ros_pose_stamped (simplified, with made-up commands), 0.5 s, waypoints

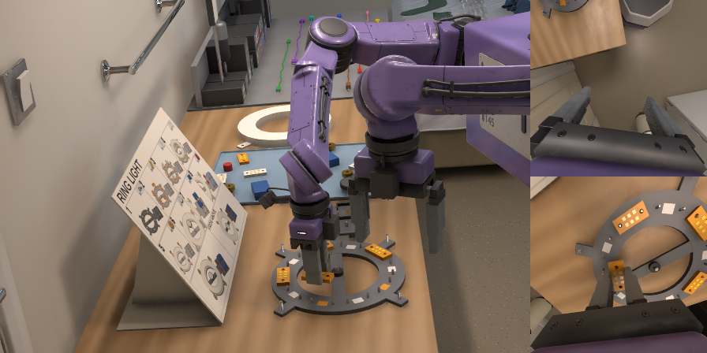R 503 2 52, 0 0 -100, -61 -79 0, 23. L 472 328 281, 0 0 -100, -72 69 0, 94. Base. Camera 855 1316 868, -19 -89 -41, -96 26 -12
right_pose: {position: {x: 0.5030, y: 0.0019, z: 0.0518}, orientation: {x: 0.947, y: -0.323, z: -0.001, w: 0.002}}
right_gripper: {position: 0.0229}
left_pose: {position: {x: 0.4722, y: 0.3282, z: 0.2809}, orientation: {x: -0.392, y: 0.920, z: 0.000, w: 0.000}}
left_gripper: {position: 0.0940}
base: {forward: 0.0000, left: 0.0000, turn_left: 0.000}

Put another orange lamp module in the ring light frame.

right_pose: {position: {x: 0.5077, y: 0.0349, z: 0.0391}, orientation: {x: 0.955, y: -0.297, z: 0.000, w: -0.002}}
right_gripper: {position: 0.0169}
left_pose: {position: {x: 0.4721, y: 0.3280, z: 0.2809}, orientation: {x: -0.392, y: 0.920, z: 0.000, w: 0.000}}
